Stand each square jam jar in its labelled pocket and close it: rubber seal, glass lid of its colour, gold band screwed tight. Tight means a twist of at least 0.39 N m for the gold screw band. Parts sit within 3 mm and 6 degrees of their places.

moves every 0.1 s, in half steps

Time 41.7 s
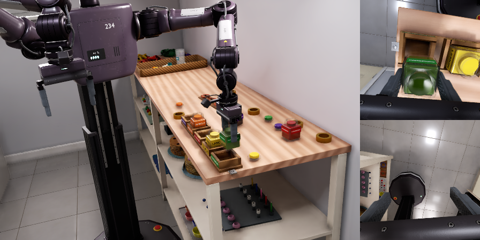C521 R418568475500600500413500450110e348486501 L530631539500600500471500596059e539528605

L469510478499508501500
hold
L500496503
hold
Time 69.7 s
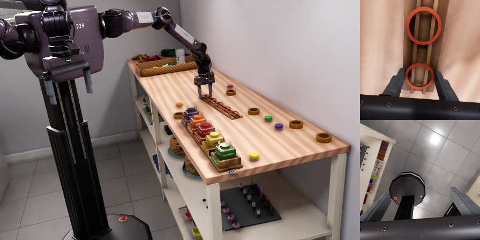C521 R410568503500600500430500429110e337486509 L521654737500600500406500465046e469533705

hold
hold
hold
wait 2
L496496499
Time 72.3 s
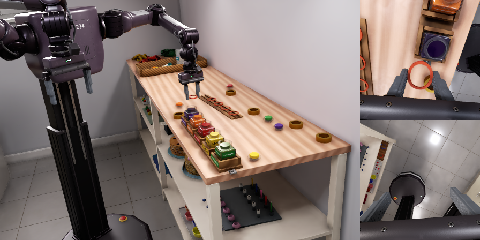C521 R410568503500600500430500429110e337486509 L501626650500600501406500465044e464529710

L479512421
L482530444
L488524472
L496506493
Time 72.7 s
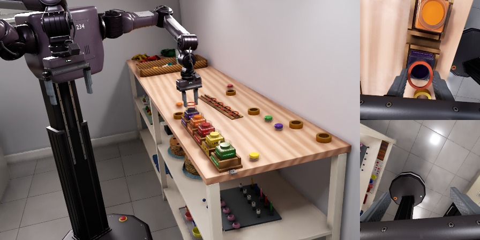C521 R411568502500600500430500429110e337486509 L499630640500600501406500465044e473531702

L497498500
hold
hold
L499502501
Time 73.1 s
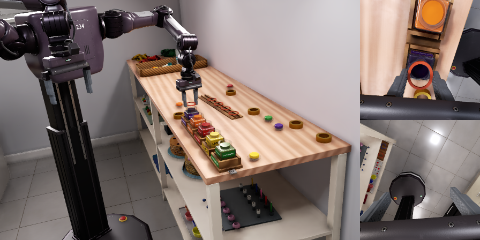C521 R410568503500600500430500429110e337486509 L499630640500600500406500465044e473531702

L499504504
L497504503
L497504503500500500518
hold
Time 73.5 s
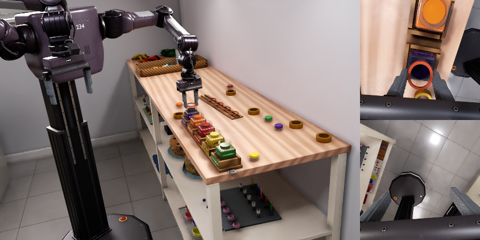C521 R410568503500600500430500429110e337486509 L499632640500600500406500465044e473532702

hold
hold
hold
hold
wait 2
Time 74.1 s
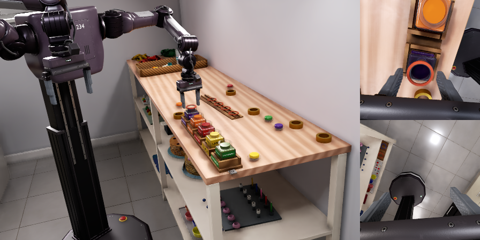C521 R410568503500600500430500429110e337486509 L499632640500600500406500465062e473532702

L497488500
L499474504500500500503
L506462525
L516458552
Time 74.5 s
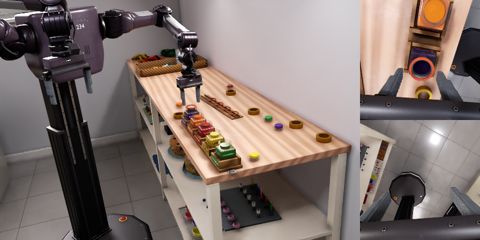C521 R411568503500600500430500429110e337486509 L500627643500600500406500465065e470531704

L526478576
Re507500499 L533506592e461496532
L535522596
L536526594
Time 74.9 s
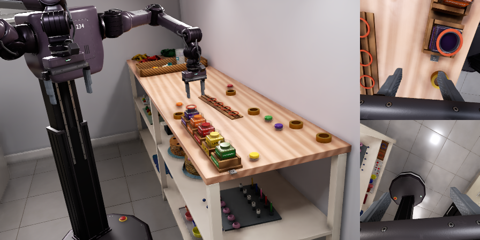C521 R410568503500600500430500429110e337486509 L507627661499600500406499465065e462529712

L534528594
L532528593
L532528593
L534526594e503504500
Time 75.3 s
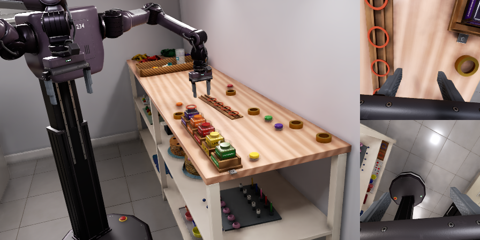C521 R410568503500600500430500429110e337486509 L515633682499600500406499465065e459527713

L535526596e508508497
L535528593
L534530594
L531528592
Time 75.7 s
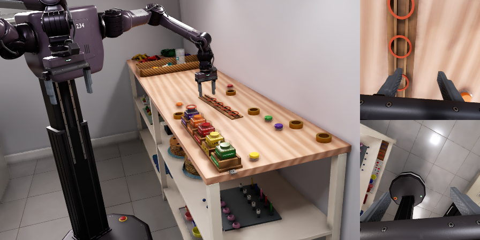C521 R411568503500600500430500429110e337486509 L523640703499600500406499465065e462529711

L528528583
L523526568
L513514538
hold
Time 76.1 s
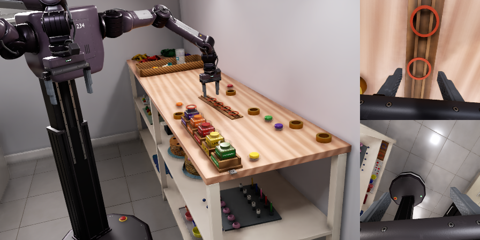C521 R411568503500600500430500429110e337486509 L529646718499600500406499465065e469531706

L497498500
hold
L497500500
L499512499
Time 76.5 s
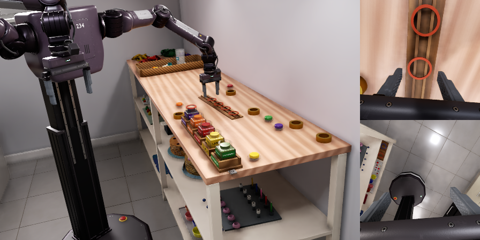C521 R410568503500600500430500429110e336486509 L529646718499600500406500465065e469531706

L499524499
L499528499
L496526499499500499474
L496518499
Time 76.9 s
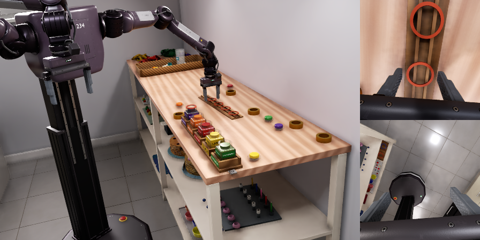C521 R411568503500600500430500429110e337486509 L529652717500600500406500465065e472533703

hold
L497500500
hold
hold
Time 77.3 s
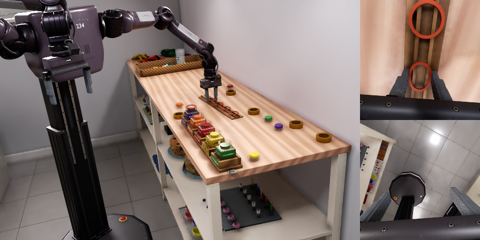C521 R410568503500600500430500429110e336486509 L529653717500600500406500465039e472533702

hold
hold
L496464490
L491434477
L483432449
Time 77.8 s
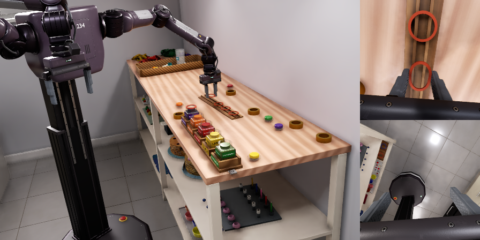C521 R411568503499600500430500429110e337486509 L528645714500600500406500465039e468531707

L478444422
L478456405
L476466401
L476472401
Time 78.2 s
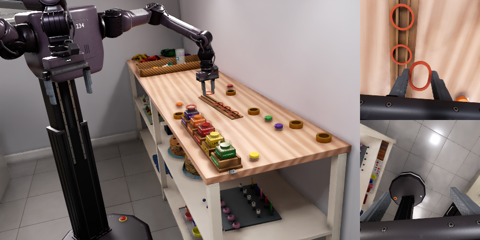C521 R410568503500600500430500429110e337486509 L523636693500600500406500465039e462528711

L476474401
L475474400
L472474400
L473474398
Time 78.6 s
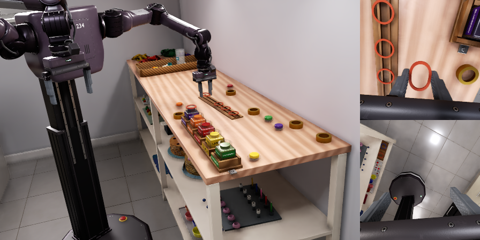C521 R410568503500600500430500429110e337486509 L518630671500600500406500465039e463528710

L475474400
L476476401
L475476403
L475474400
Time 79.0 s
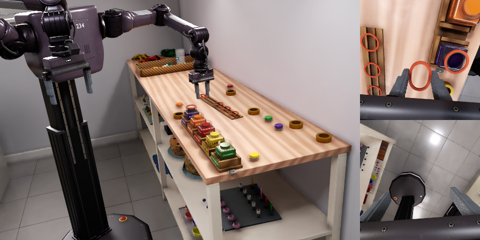C521 R411568503500600500430500429110e337486509 L513625649500600500406500465039e470530705

L475474400500500500505
L474476401
L474480401
L474494401e550508429
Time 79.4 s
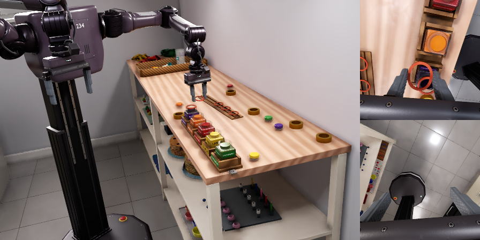C521 R410568503500600500430500429110e337486509 L508621627500600500406500465044e480532694

L476510407e546506425
L484536434
L488556463
L493540487
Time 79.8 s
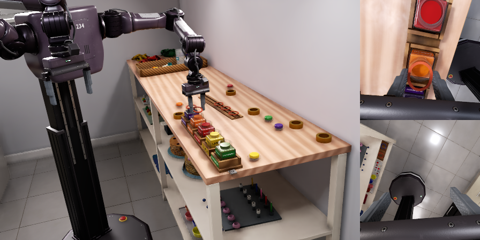C521 R410568502500600500430500429110e337486509 L505630614500600501406500465044e487534681

hold
hold
hold
hold
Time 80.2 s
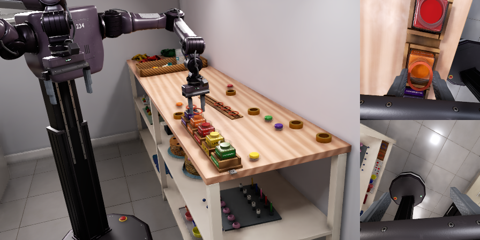C521 R410568503500600500430500429110e336486509 L505630614500600500406500465044e487535680

L497502497
L499506496
L499506499
L499504501500500500518
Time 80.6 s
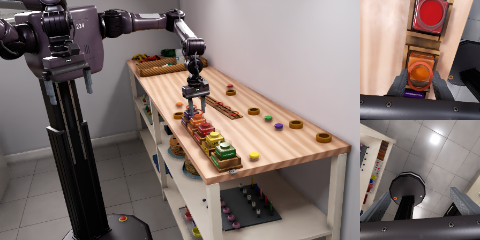C521 R411568503500600500430500429110e337486509 L506632613500600500406500465044e487535680

L497502503
hold
hold
hold
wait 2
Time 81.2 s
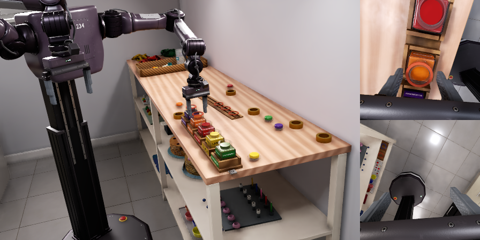C521 R410568503500600500430500429110e336486509 L506632614500600500406500465062e487535680

hold
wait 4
L499488501
L499474504500500500503
L503452517
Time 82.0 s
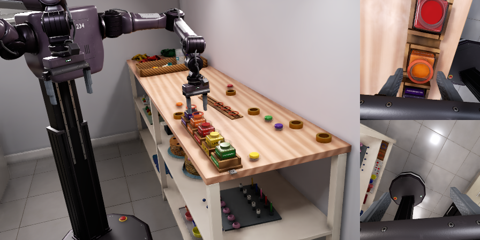C521 R411568503500600500430500429110e336486509 L506628614500600500406500465062e487535681

L510438535
L522456563
L529486585
L532510596
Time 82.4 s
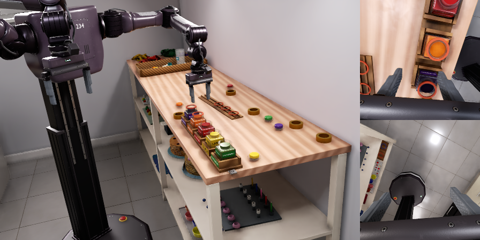C521 R410568503500600500430500429110e336486509 L512621629500600500406500465065e481532691

L534522594
L533526592
L531528592
L531526592
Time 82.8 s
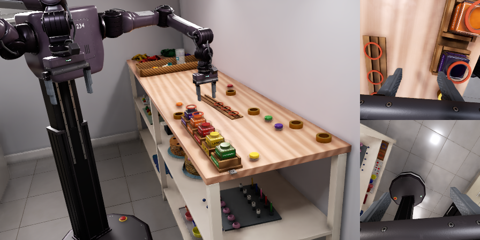C521 R411568503500600500430500429110e337486509 L519628650499600500406499465065e474531700

L532526593
L531526592
L531526592
L531528592
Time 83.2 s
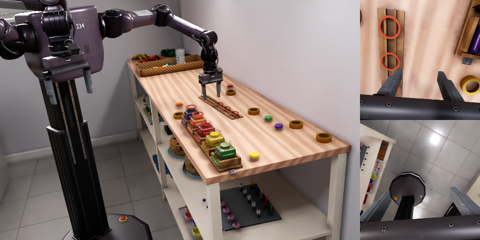C521 R410568503500600500430500429110e337486509 L527634670499600500406499465065e471530704

L533528592
L532528590
L529532587
L525536575
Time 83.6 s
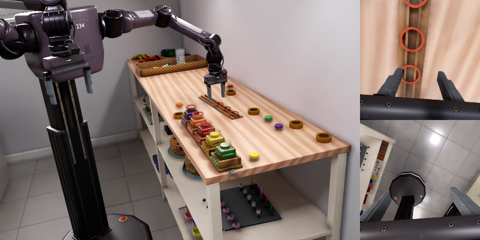C521 R411568503500600500430500429110e337486509 L534641690499600500406499465065e472531703

L519538558
L510524530
hold
L497496500
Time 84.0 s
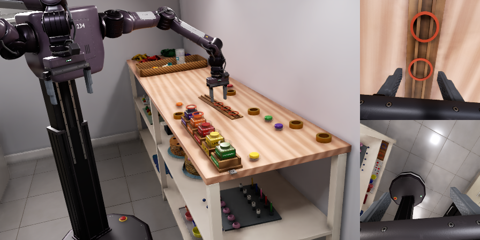C521 R411568503500600500430500429110e336486509 L537646696500600500406500465065e475533700

hold
hold
hold
L496526499
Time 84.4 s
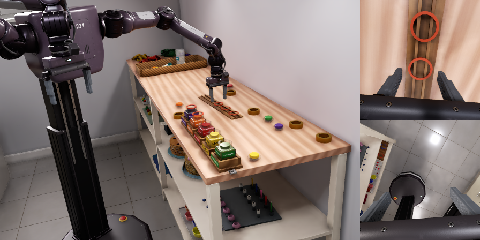C521 R410568503500600500430500429110e336486509 L537646696500600500406500465065e474533700

L494548497500500500474
L496536499
L499512499
L497500500
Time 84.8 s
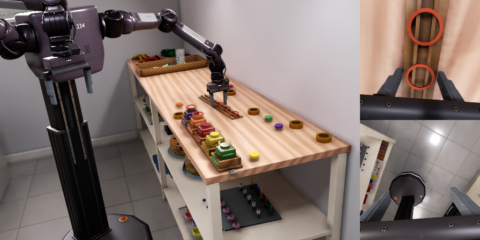C521 R411568503500600500430500429110e337486509 L537653696500600500406500465058e477536697

hold
L496498501
hold
hold
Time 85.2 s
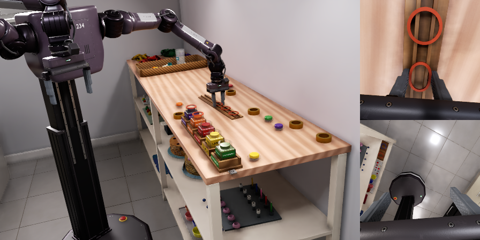C521 R410568503500600500430500429110e336486509 L536654696500600500406500465039e477536697

hold
hold
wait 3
L496464490
L491434475
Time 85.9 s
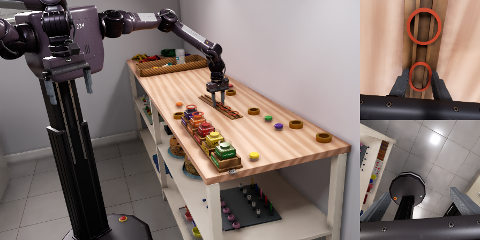C521 R411568503500600500430500429110e336486509 L536651695500600500406500465039e476535698

L485432446
L479444418
L476458401
L476470398
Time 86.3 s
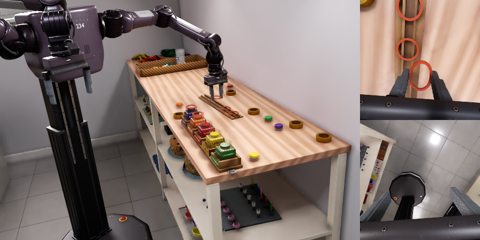C521 R410568503500600500430500429110e337486509 L533638679500600500406500465039e473531702

L476476398
L476476398
L473476398
L472476397
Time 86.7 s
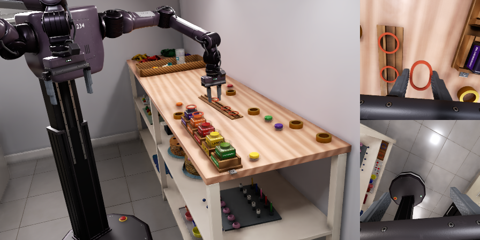C521 R411568503500600500430500429110e337486509 L528634656500600500406500465039e476532699

L475474397
L475476397
L473476398e536510446
L476476398e535506442
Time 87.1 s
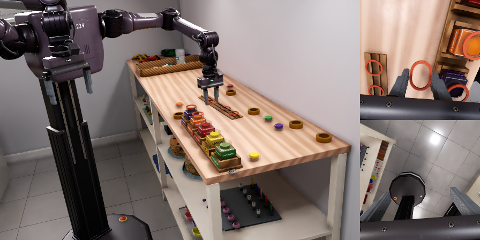C521 R410568503500600500430500429110e337486509 L523628634500600500406500465039e482534690

L476476398e533506437
L473476398500500500505
L473476398
L473480398e529496416
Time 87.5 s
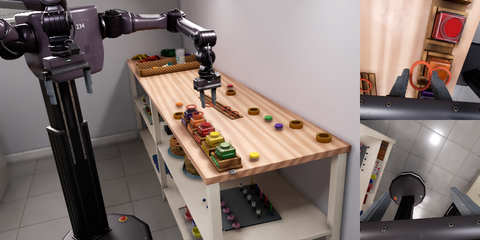C521 R410568503500600500430500429110e336486509 L518624611500600500406500465041e489536675

L475490397e527478406
L476504404e522476404
L481530428e511496424
L487550456
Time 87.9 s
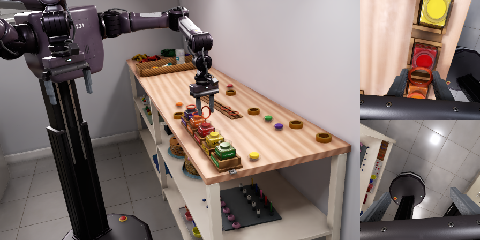C521 R410568502500600500430500429110e336486509 L513625590500600500406500465044e493532657

L494538483
L497512497
hold
hold
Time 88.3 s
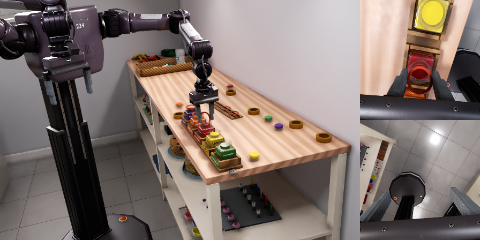C521 R410568503500600500430500429110e336486509 L513630588500600500406500465044e493535654

hold
L497490503
L499482504
L499476501
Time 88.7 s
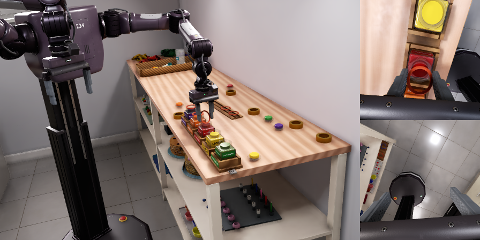C521 R410568502500600500430500429110e336486509 L513629588500600500406500465044e493534655

L499476499e503482489
L504482484e503478472
L508490469
L510496465
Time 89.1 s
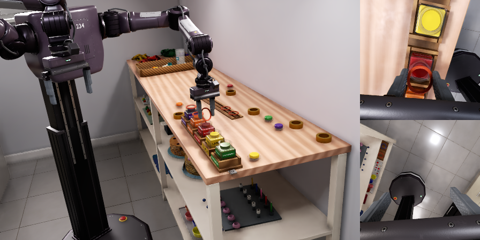C521 R410568503500600500430500429110e336486509 L514625585500600500406500465044e494531651

L510502467
L505502480
hold
hold
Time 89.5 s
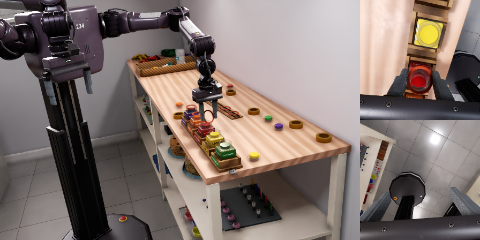C521 R410568502500600500430500429110e336486509 L516626580500600500406500465044e493531646

hold
hold
hold
L496506510
